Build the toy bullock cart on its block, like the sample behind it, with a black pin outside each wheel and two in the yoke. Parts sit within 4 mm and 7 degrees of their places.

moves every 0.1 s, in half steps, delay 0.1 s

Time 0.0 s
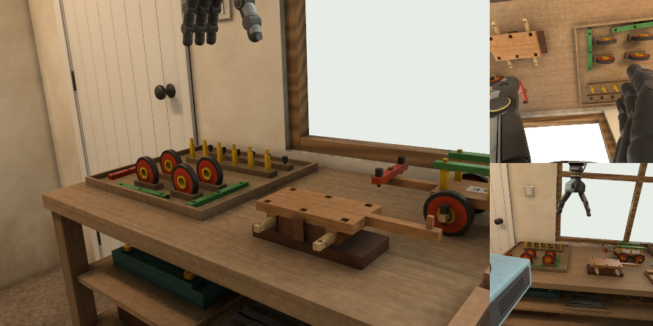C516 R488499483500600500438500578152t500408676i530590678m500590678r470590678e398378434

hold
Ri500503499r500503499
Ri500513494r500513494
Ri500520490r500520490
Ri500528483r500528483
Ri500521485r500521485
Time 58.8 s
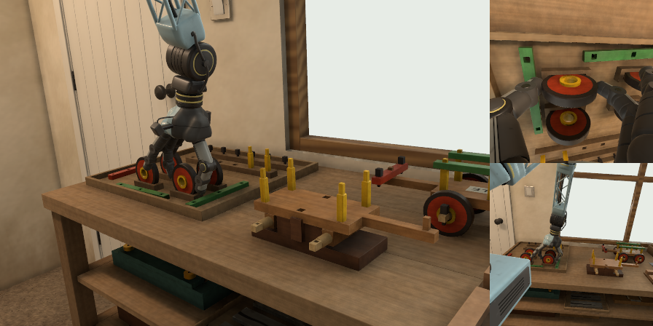C516 R459579506484598514429479567077t500446676i530604672m500547678r470604672e439413443

R500452500i500494503r500496502
R502444499i500494503r500496502
R514436492501500502500i500494503
R530432481502500503500
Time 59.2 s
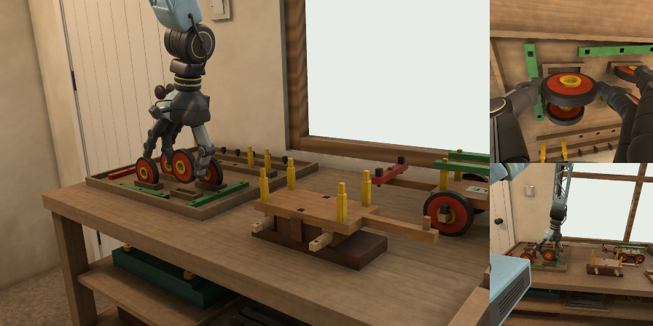C516 R459568506484598514428479567077t500446676i530599675m500547678r470599675e435407440

R559434463505500504500
R585444446506500506500r500498501
R601456435507500508500
R608470431507500508500e532526430
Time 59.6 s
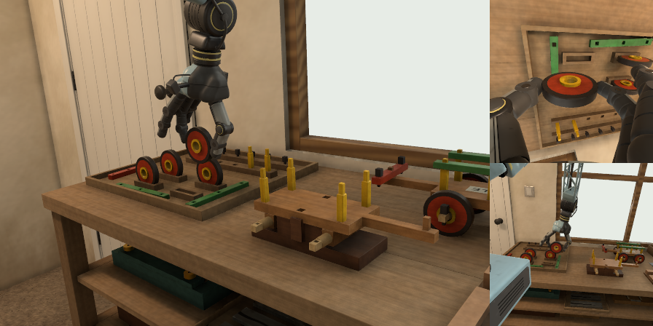C516 R472555497482597517429475566077t500446676i530595676m500547678r470597676e434403427

R612478429507502508500e536536437
R612486431509502509500e540544441
R613492428509502509500e544554443
R612496429508500507500e544562448
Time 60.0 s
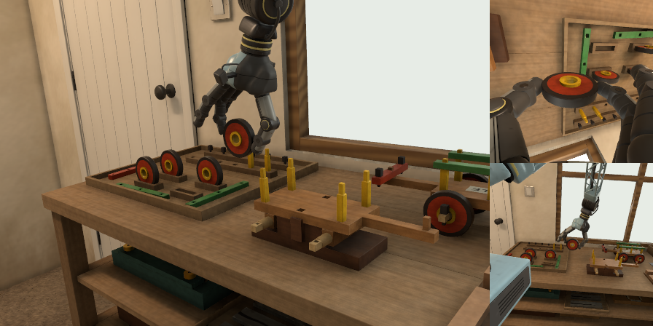C516 R495551483476594522431467565077t500447676i530595676m500547678r470597676e441410414

R612500429507500508500
R612504431507502508500
R612510431508502507500
R610514430507502505500
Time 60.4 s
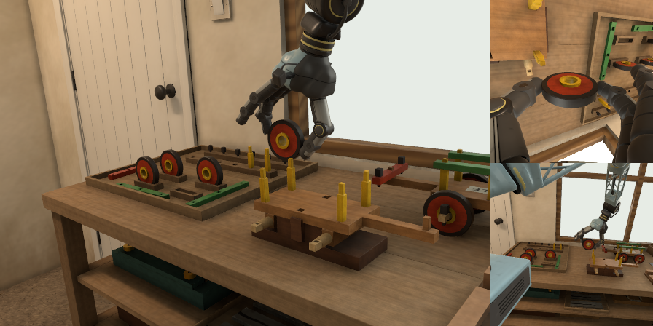C516 R519551468470591528434459563077t500446676i530595676m500547678r470597676e451425404

R603518434506500506500
R597522439505500504500
R587528447505502504500
R577530453504502503500
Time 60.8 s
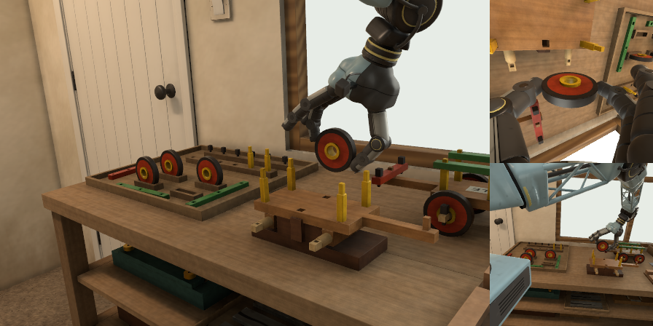C516 R540554454466588532436453561077t500446676i530595676m500547678r470597676e461446400

R564536462504500503500
R552542471
R537546480501502502500
R519540489
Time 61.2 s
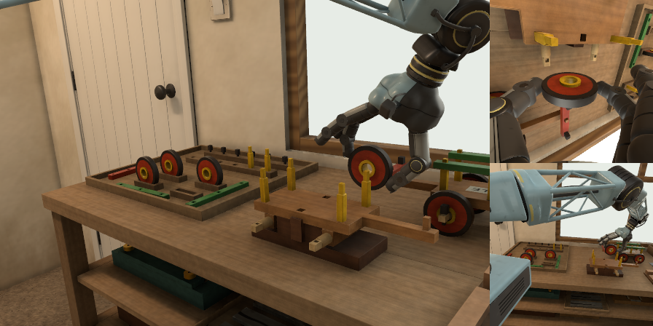C516 R553562446464587535437450560077t500446676i530595676m500547678r470597676e467469403

R506532499
hold
hold
hold
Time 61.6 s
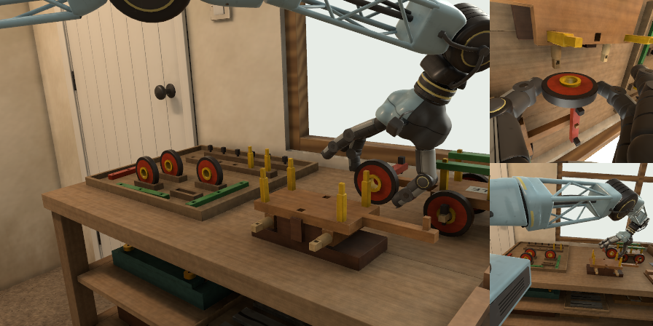C516 R554567445464586535438450560077t500446676i530595676m500547678r470597676e468478405

hold
R501512502
R501526502
R501534502500498500500
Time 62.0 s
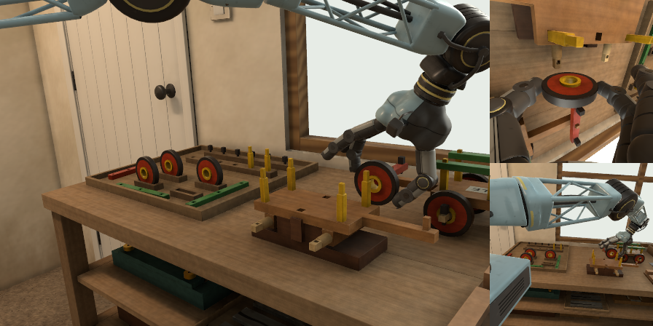C516 R554569445464586535438450560077t500446676i530595676m500547678r470597676e469479406

R501532502
R501534502
R501534502
R498532501
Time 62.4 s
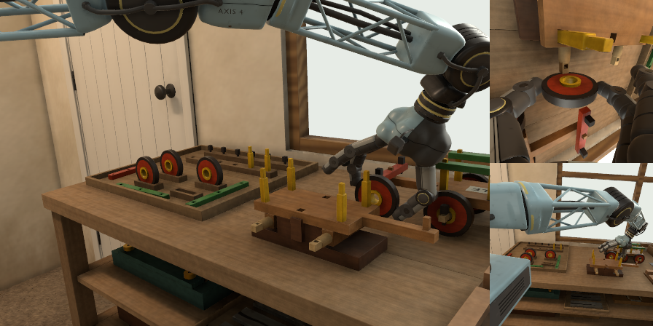C516 R555576446463586535438450560077t500446676i530595676m500547678r470597676e469485407

R498524501
R495514496
R491506491
R488498486
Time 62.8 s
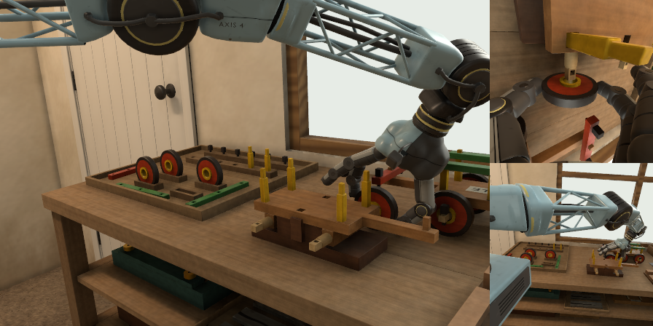C516 R554581445464586535438450560077t500446676i530595676m500547678r470597676e469489408

R487496484
R486498483
R483500482
R483498482
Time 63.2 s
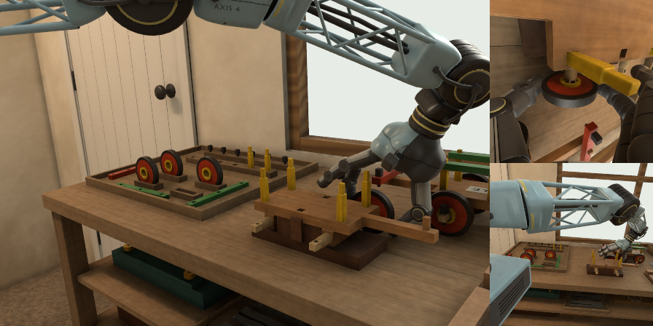C516 R551581442464587535438450560077t500446676i530595676m500547678r470597676e469482403

R481498483
R483500482
R484498484
hold
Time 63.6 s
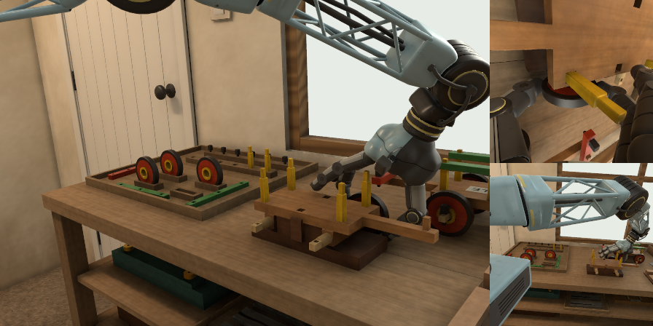C516 R547581438464587535437450560077t500446676i530595676m500547678r470597676e468476398

R496498497
hold
hold
Rt500514499m500478497
Rt500505500m500492500
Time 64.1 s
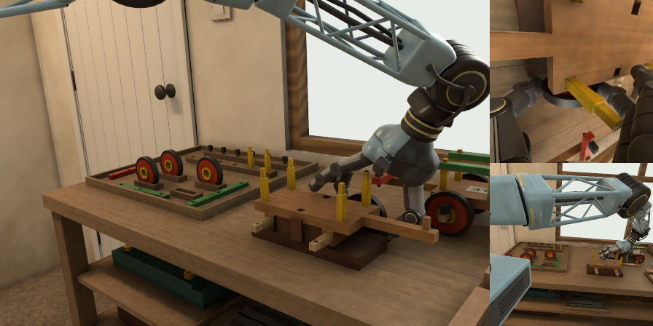C516 R547580438464586535438450560078t500446676i530595676m500547678r470597676e467475396

Rt500499500m500501500
hold
Rm500501500
Rt500499500
Rt500498501m500502500
Rt500498501m500503500
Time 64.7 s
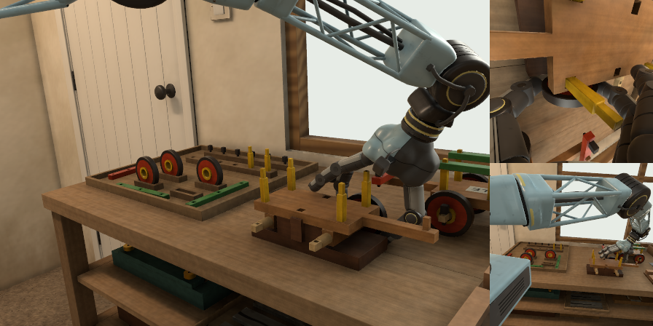C516 R547580438464586535438450560082t500444676i530595676m500549678r470597676e467475396

hold
Rm500503500
Rt500501500
Rt500502500
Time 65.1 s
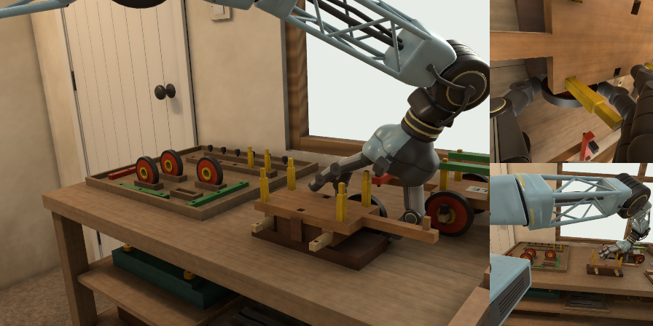C516 R547580438464586535438450560086t500442677i530595676m500551678r470597676e467475396

Rt500503499
R502496499
R508482493
R515466485t500502500m500499500
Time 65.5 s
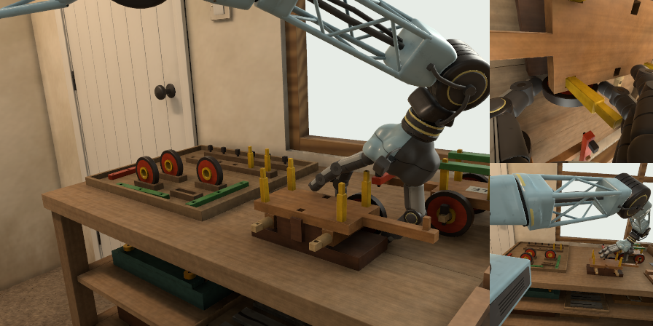C516 R547580437464586535438450560085t500444676i530595676m500552678r470597676e467475396

R521450479t500502500
R522442478t500485500i500530481m500508500r500528481
R517434486497500499500t500487500m500508500
R506432499t500493500
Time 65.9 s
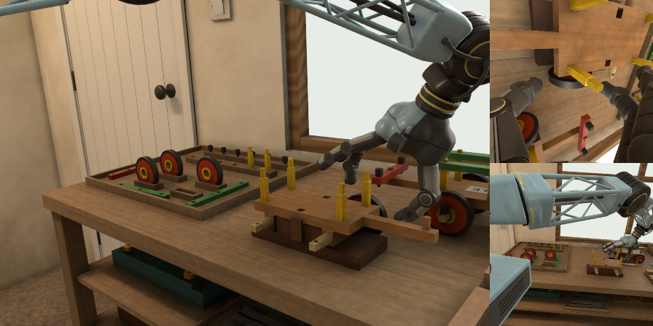C516 R551569433464587535438450560093t500439676i530610668m500555678r470611668e467474396

R482434521496500497500t500495500m500501500
R461444545497500495500t500498500i500501500m500492500r500500499
R440454565497500495500t500498499i500501499m500501500r500501499
R429466578495500496500t500503499
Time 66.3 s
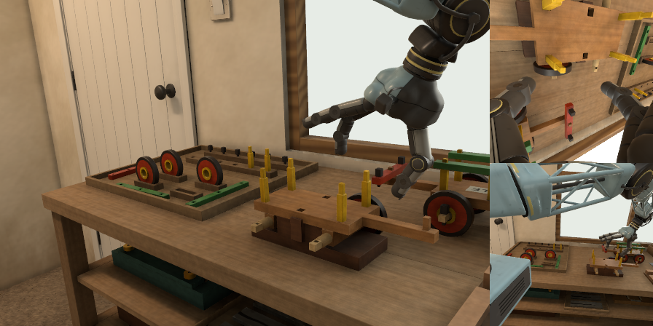C516 R546557439466588532436453561100t500432677i530624658m500555678r470623658e464459396

R422478587494498494500t500506500m500504500
R415484591494498494500m500502500
R411490595494498494500t500504500
R411496595494500494500
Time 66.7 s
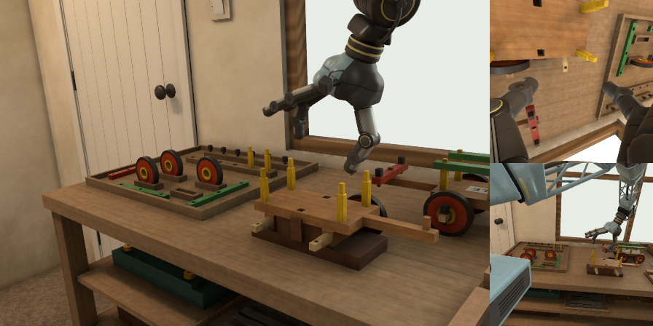C516 R530553457470591528434459563099t500437676i530624657m500559678r470625657e457437399

R411500595493500492500
R410502593493498492500
R411506595493498492500
R413510594494500494500
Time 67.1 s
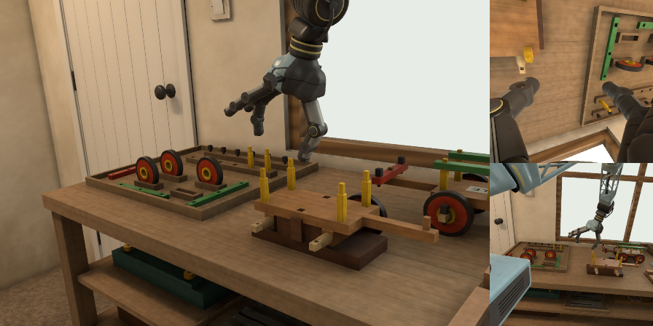C516 R511553477475594523431466564098t500438676i530625657m500559678r470625657e450423408

R413512594494500494500
R412514592494498494500
R411518595494498494500
R412522592494498494500
